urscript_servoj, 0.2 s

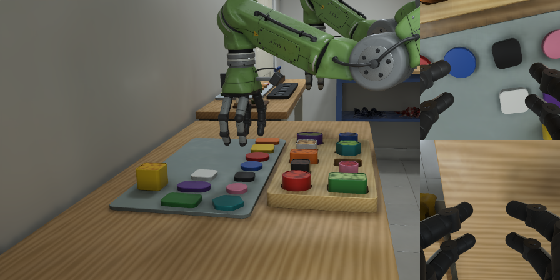R joints 45 -24 71 70 109 161 -27, 342 -459 138, 0 0 -100, -1 100 0, 31, tips 18 -24 147, 18 24 146, -18 24 146, -18 -24 146. L joints -20 -11 55 70 117 151 34, 460 62 100, -1 0 -100, 22 98 0, 76, tips 18 46 146, 18 -46 146, -18 -46 146, -18 46 146. Torso joints 786. Base. Camera 244 1045 342, 28 -93 -24, -96 -27 -5
servoj([0.7868, -0.4167, 1.2445, 1.2243, 1.9000, 2.8070, -0.4655]) # right
rq_move(191) # right
set_thumb([0.018, -0.024, 0.147]) # right
set_index([0.018, 0.024, 0.146]) # right
set_middle([-0.018, 0.024, 0.146]) # right
set_ring([-0.018, -0.024, 0.146]) # right
servoj([-0.3406, -0.1979, 0.9667, 1.2198, 2.0447, 2.6439, 0.5902]) # left
rq_move(101) # left
set_thumb([0.018, 0.046, 0.146]) # left
set_index([0.018, -0.046, 0.146]) # left
set_middle([-0.018, -0.046, 0.146]) # left
set_ring([-0.018, 0.046, 0.146]) # left
set_torso([0.786])
set_base([0.000, 0.000, 0.0000])

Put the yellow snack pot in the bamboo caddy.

servoj([0.7868, -0.4175, 1.2458, 1.2235, 1.8991, 2.8074, -0.4662]) # right
rq_move(190) # right
set_thumb([0.019, -0.023, 0.147]) # right
servoj([-0.2482, -0.0253, 0.8550, 1.1383, 2.0982, 2.5711, 0.6252]) # left
rq_move(100) # left
set_index([0.018, -0.047, 0.146]) # left
set_middle([-0.018, -0.047, 0.146]) # left
set_ring([-0.018, 0.047, 0.146]) # left
